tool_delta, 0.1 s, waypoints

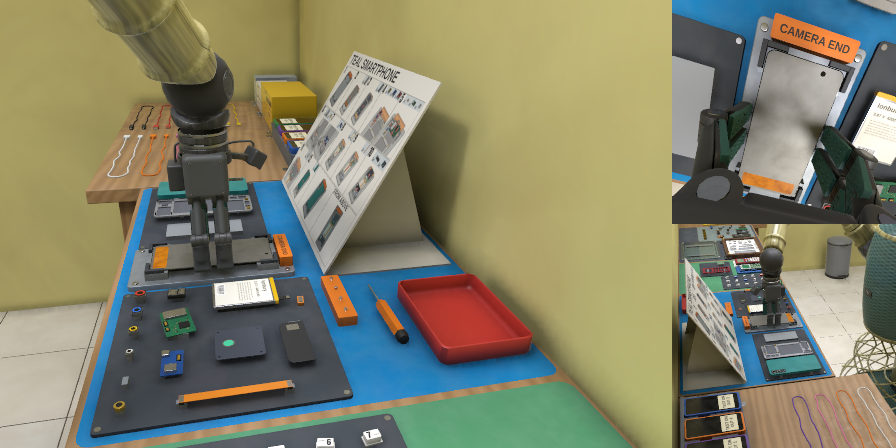R -171 334 691, 0 100 2, 23 2 -97, 84. Camera 359, 1 39 92, 100 -2 0

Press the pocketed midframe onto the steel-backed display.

R502490485499499499499
